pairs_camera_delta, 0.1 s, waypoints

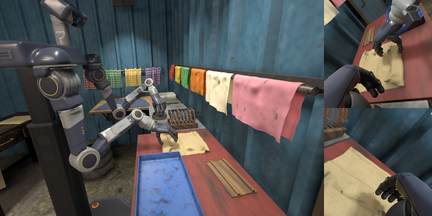R 36 187 888, 34 89 30, 94 -35 0, 64, tips 15 6 124, 21 86 125, 4 86 125, -12 86 121, -28 91 109. L -23 47 1066, 9 97 22, -51 -14 85, 30, tips 15 -24 124, 24 -69 125, 6 -70 125, -10 -40 66, -22 -39 60. Base. Camera 1290, -5 -96 -29

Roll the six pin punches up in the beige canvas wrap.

R: position x=+10 y=-5 z=+0 rotation rx=-0.7 ry=-1.6 rz=+5.3 grip=-2 thumb thumb_x=+0 thumb_y=+2 thumb_z=+0 middle middle_x=+0 middle_y=+0 middle_z=+0 ring ring_x=+0 ring_y=+0 ring_z=+0 little little_x=+0 little_y=+0 little_z=+0 | L: position x=+1 y=+0 z=+0 rotation rx=-0.5 ry=-0.7 rz=+0.4 grip=-1 thumb thumb_x=+0 thumb_y=+0 thumb_z=+0 index index_x=+0 index_y=+1 index_z=+0 middle middle_x=+0 middle_y=+0 middle_z=+0 ring ring_x=+0 ring_y=+0 ring_z=+0 little little_x=+1 little_y=+0 little_z=-1 | base forward=+0 left=+0 turn_left=+0.0
